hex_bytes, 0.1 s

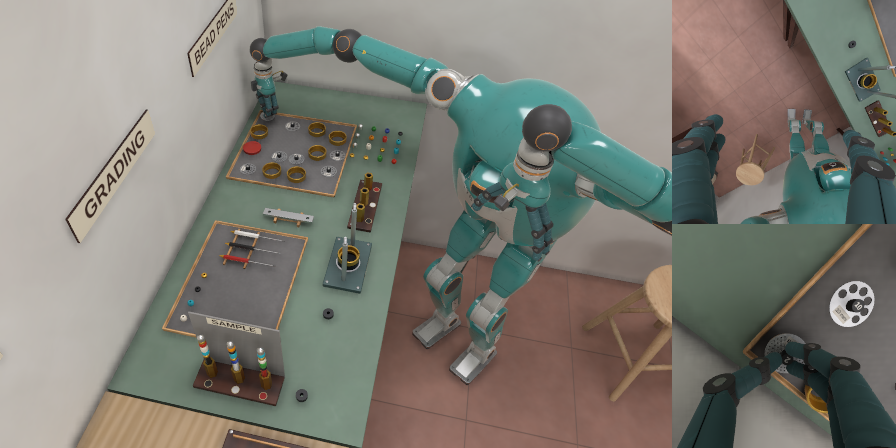R -219 1183 1550, 0 100 -1, 57 -1 -82, 3, tips 0 -11 144, 12 10 146, -12 10 146. L 334 777 679, 0 100 0, -65 0 76, 126, tips 0 75 145, 12 -74 147, -12 -74 147. Base. Camera 1222, 1 75 66, 100 -2 0

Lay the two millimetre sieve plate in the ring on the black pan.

7D98AD75B800800800FFF800800800800800800800800800800800800800800800000800800800800800800800800800800800800
